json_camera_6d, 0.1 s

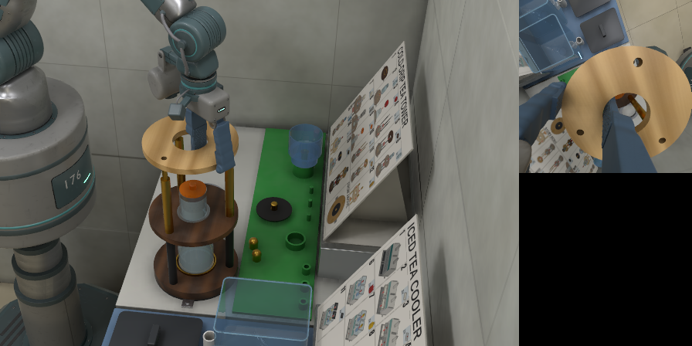R -110 -41 1436, -2 78 63, -69 -47 55, 60. Base. Camera 1213, 2 -78 -63
{"arm": {"position": [-0.110, -0.041, 1.436], "rotation": [-0.723, 0.419, -0.549, -0.691, -0.466, 0.553], "gripper": 0.060}, "base": [0.000, 0.000, 0.000]}

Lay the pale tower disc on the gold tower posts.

{"arm": {"position": [-0.110, -0.040, 1.437], "rotation": [-0.723, 0.419, -0.549, -0.690, -0.473, 0.547], "gripper": 0.050}, "base": [0.000, 0.000, 0.000]}
